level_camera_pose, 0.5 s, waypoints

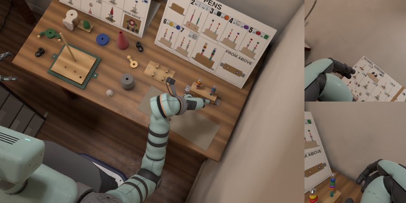R 154 1182 379, 18 83 53, 96 -3 -28, 18, tips 14 18 91, 14 61 91, 6 37 62. L -519 1158 489, 94 1 34, 34 9 -94, 81, tips 13 10 103, 18 -89 104, 3 -89 105. Base. Camera 1368, -1 96 29, 100 1 0
R538796345518583553596497472018t500500500i500500500m500500500 L370790372594501534534509406081t500500500i500500500m500500500 B500500500

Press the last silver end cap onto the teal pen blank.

done
